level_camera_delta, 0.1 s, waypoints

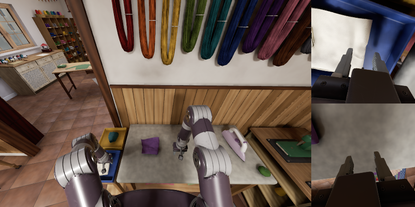R 179 801 384, 0 100 4, 100 0 0, 50. L -390 935 366, -9 98 16, 99 7 12, 48. Base. Camera 1782, 0 63 78, 100 -1 0

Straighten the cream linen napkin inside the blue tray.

R500500500 L501501501500500500500 B500500500
